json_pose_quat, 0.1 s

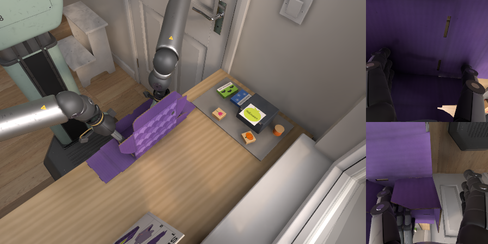R 409 65 803, 6 32 -95, -100 -2 -7, 126, tips 0 -75 145, 23 74 147, 0 74 147, -23 74 147. L 489 237 798, 10 -1 -99, -5 100 -2, 126, tips 0 76 144, 23 -74 146, 0 -74 146, -23 -74 146. Base. Camera 904 -109 1608, -38 41 -83, 69 72 5
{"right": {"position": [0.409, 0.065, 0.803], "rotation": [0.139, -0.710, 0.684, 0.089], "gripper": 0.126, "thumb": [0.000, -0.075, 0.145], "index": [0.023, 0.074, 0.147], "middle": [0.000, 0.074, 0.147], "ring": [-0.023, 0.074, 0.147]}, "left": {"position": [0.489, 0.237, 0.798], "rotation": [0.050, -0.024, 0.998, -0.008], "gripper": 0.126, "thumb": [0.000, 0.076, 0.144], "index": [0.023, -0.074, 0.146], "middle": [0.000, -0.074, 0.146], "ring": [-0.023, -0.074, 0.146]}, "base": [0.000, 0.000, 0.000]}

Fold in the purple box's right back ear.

{"right": {"position": [0.426, 0.095, 0.796], "rotation": [0.173, -0.704, 0.687, 0.058], "index": [0.023, 0.073, 0.147]}, "left": {"position": [0.486, 0.239, 0.786], "rotation": [0.052, -0.019, 0.998, 0.004], "gripper": 0.117, "thumb": [0.000, 0.065, 0.149], "index": [0.023, -0.053, 0.152]}}
